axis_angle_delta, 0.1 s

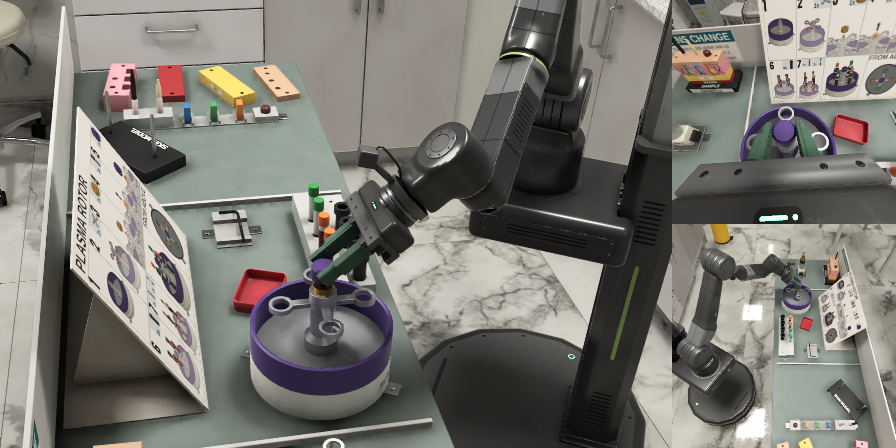R 276 679 190, 63 41 -66, 55 -83 0, 32. Base. Camera -34 1623 932, 25 -79 -56, -95 -32 4

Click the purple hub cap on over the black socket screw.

position: 0.0 0.0 -0.2; rotation: -1.00 0.01 0.02 0.1; gripper: 2.0
base: 0.0 0.0 0.0
